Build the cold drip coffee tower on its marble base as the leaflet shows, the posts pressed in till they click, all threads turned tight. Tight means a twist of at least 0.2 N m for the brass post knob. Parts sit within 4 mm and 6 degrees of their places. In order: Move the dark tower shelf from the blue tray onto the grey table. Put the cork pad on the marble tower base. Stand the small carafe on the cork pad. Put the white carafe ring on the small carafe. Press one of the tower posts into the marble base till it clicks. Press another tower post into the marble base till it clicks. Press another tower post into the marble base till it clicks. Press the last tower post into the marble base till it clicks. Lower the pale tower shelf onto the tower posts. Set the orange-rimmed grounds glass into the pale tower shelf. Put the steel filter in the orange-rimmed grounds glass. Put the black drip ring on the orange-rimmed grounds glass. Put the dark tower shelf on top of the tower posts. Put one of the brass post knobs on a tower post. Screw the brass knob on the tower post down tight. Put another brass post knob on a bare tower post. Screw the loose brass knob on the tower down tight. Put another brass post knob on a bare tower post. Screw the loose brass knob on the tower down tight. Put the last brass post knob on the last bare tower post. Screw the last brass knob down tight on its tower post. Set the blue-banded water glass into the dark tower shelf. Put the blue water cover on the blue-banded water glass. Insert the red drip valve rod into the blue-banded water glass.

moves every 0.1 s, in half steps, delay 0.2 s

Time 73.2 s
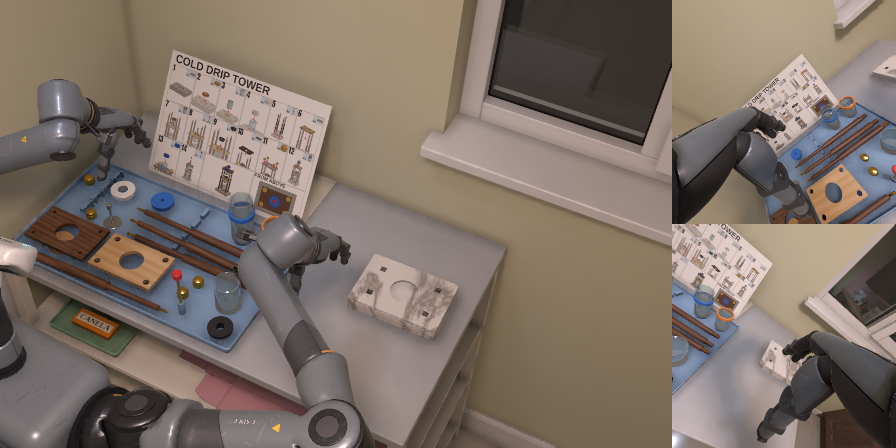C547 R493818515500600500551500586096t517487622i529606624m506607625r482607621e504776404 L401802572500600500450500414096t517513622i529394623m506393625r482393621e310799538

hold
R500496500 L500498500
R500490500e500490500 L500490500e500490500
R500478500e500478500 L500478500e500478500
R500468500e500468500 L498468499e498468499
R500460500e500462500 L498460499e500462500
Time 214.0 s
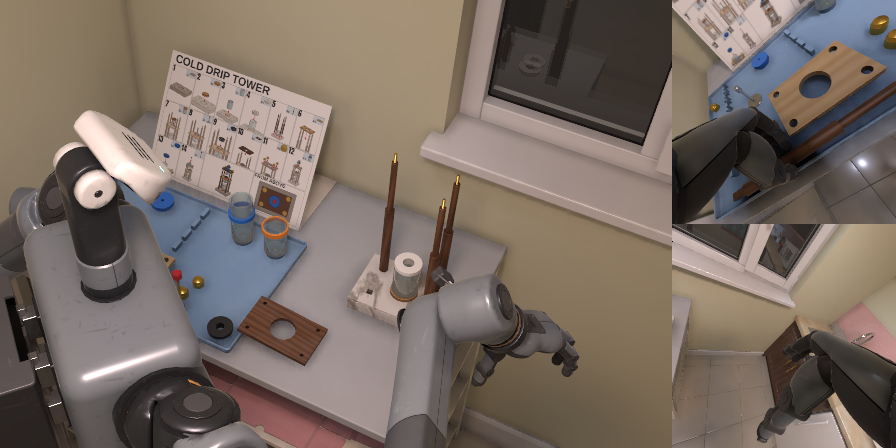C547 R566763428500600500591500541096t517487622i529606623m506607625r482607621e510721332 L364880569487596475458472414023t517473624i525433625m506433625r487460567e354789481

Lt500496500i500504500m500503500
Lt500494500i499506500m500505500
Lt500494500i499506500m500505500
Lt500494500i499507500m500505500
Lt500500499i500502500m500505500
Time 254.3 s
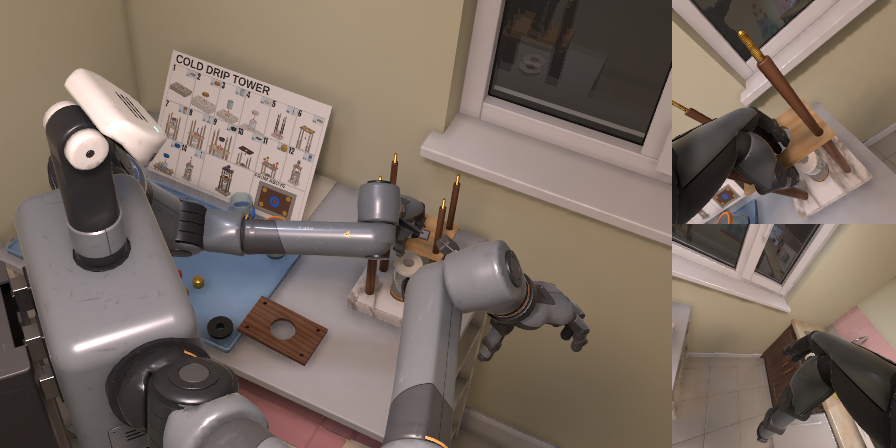C547 R566748428500600500591500541096t517487622i529606623m506607625r482607621e510706331 L539830547502600502454503411049t517486624i527419624m506421625r487460562e437791515

hold
hold
Lr500500501
L500498500
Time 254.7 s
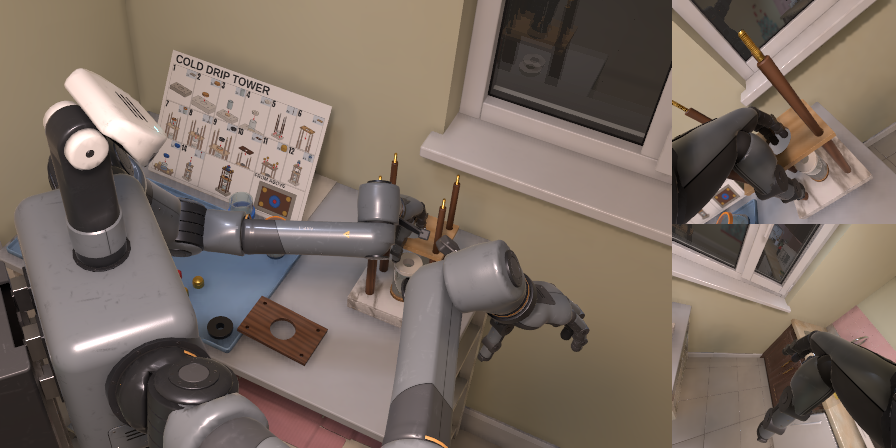C547 R566748428500600500591500541096t517487622i529606623m506607625r482607621e510706331 L539830547502600502454503411073t517498624i528408624m506408625r487460566e437790515

L500492500
L498486499
L495476491
L490468481
L480466464
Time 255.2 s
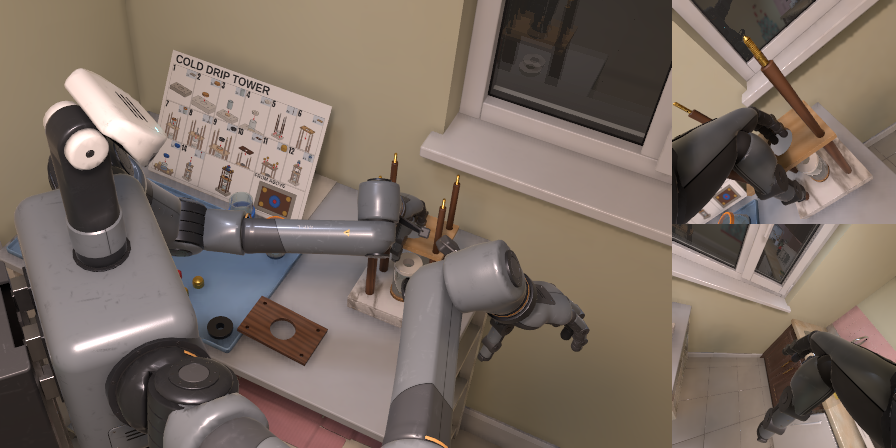C547 R566748428500600500591500541096t517487622i529606623m506607625r482607621e510706331 L539828547502600502454503411073t517499624i528408624m506408625r487460567e437791515

L471470449
L456480443
L442494451
L431510472e436516493
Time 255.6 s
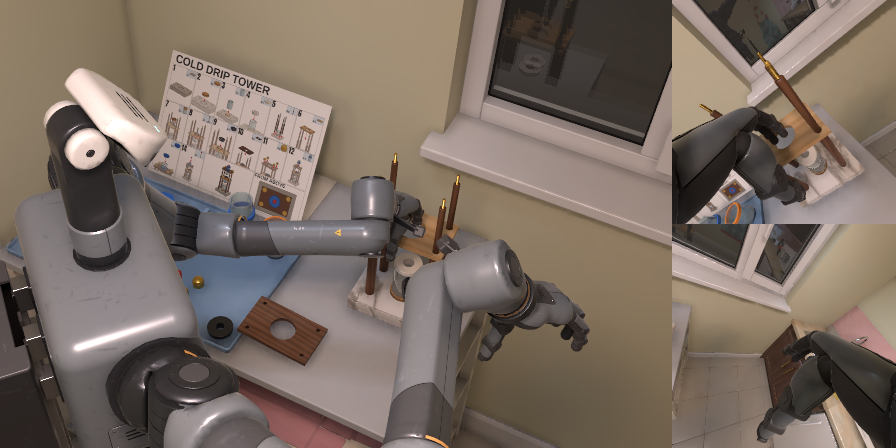C547 R566748428500600500591500541096t517487622i529606623m506607625r482607621e510706332 L533821536503600502454503411073t517499624i528408624m506408625r487460567e432793512

L422522494499502502500
L414532515
L411538526499502502500
L410540530
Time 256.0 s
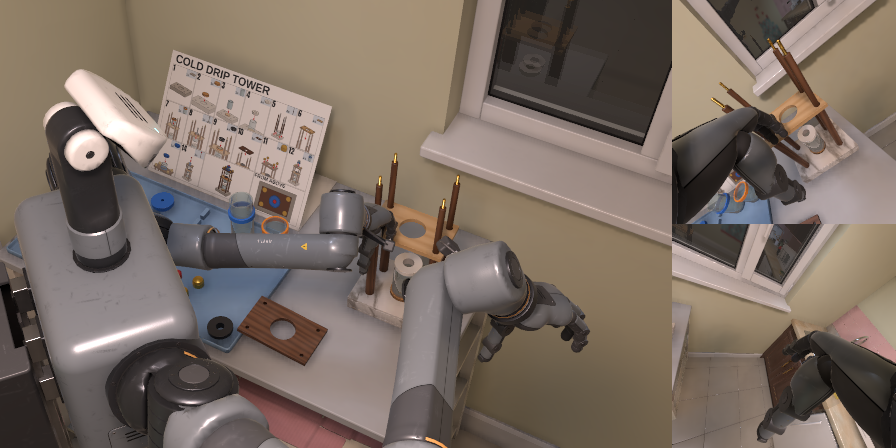C547 R566748428500600500591500541096t517487622i529606623m506607625r482607621e510707331 L516825534502600502453503412073t517499624i528408624m506408625r487460567e415796511

L411540533
L420540538499502502500e416478505
L428538550e427474509
L439536566e443474511
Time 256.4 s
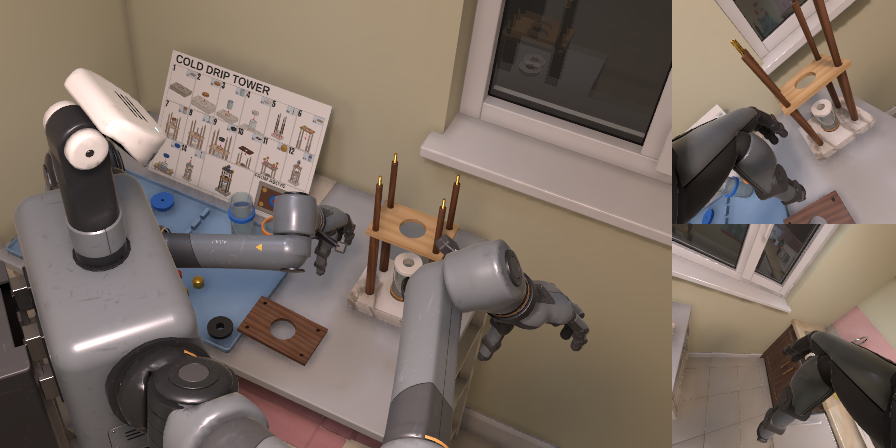C547 R566748428500600500591500541096t517487622i529606623m506607625r482607621e510706332 L499832540502600502452502412073t517499624i528408624m506408625r487460567e394793511

L449538577499502502500
L458536587
L463534591
L465534591502502501500
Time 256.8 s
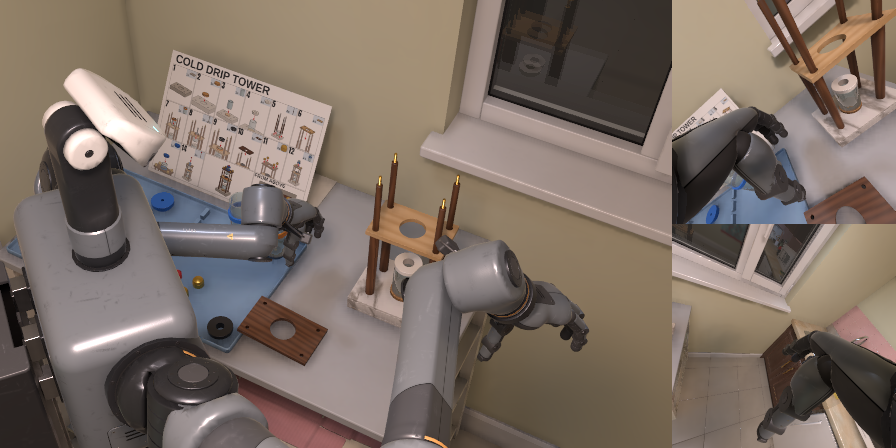C547 R566748428500600500591500541096t517487622i529606623m506607625r482607621e510706331 L486841555501600501451501413073t517499624i528408624m506408625r487460567e385788514

L465534591e494480530
L466536588500502500500
L469538580
L474536563500500500500
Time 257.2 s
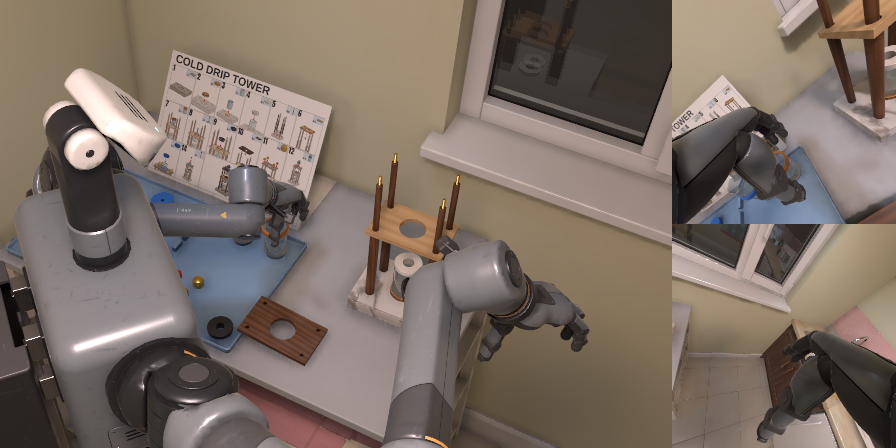C547 R566748428500600500591500541096t517487622i529606623m506607625r482607621e510707331 L477849577500600501449501414073t517499624i528408624m506408625r487460567e384784520

L482532544
L490526524
L496518509
L499510502
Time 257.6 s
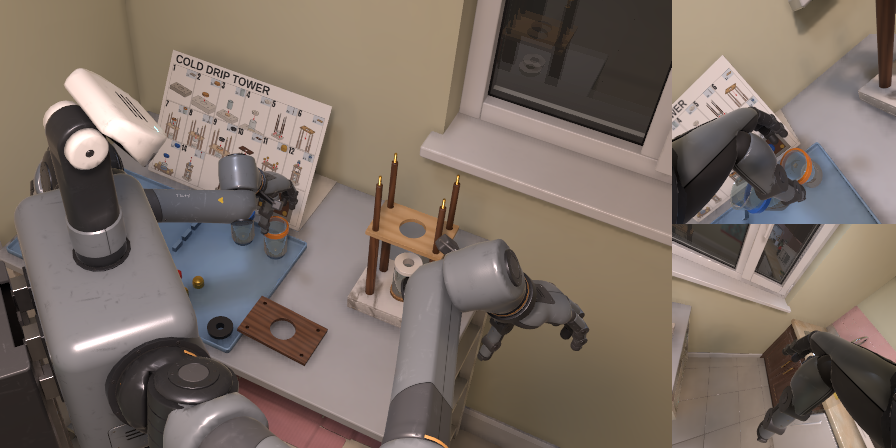C547 R566748428500600500591500541096t517487622i529606623m506607625r482607621e510707331 L473856588500600501449500414073t517499624i528408624m506408625r487460567e386784522

hold
hold
L500502500500502500500
L498514499499502502500
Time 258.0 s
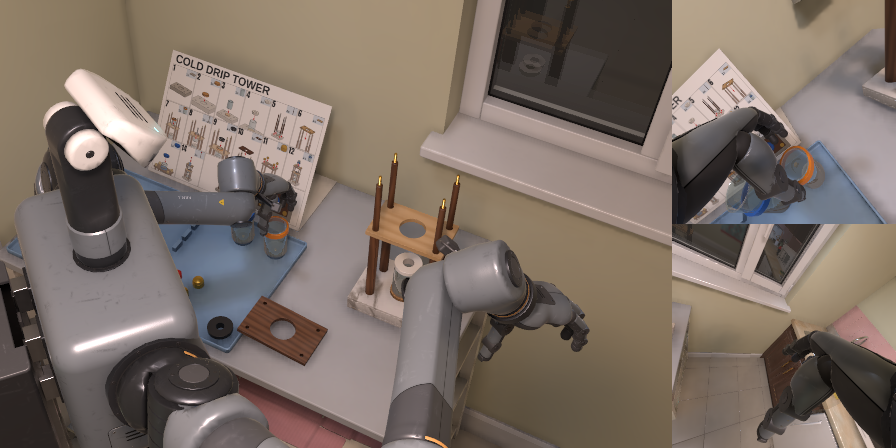C547 R566748428500600500591500541096t517487622i529606623m506607625r482607621e510707332 L473858588500600501449501414073t517499624i528408624m506408625r487460567e387784522

L497526497
L497528497
L499522497
L501512498
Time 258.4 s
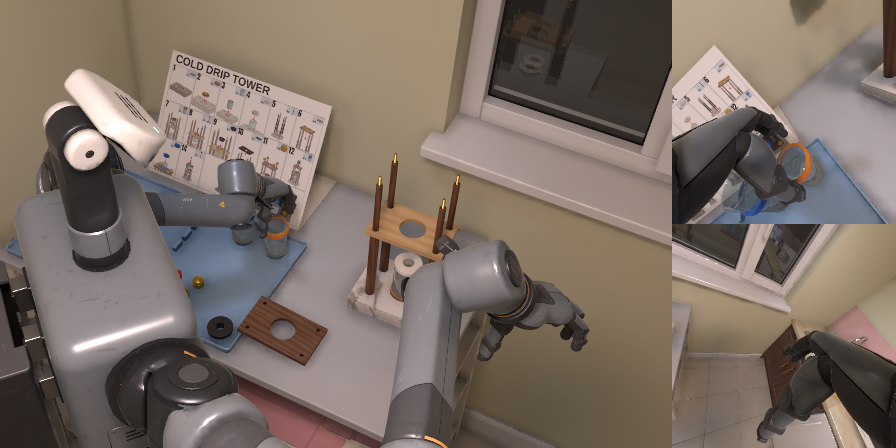C547 R566748428500600500591500541096t517487622i529606623m506607625r482607621e510707332 L472862588499600501449500414073t517499624i528408624m506408625r487460567e388785521

hold
hold
Lt500498500i500504500m500503500
Lt500493500i499509500m500508500
Lt500489500i499513500m500512500
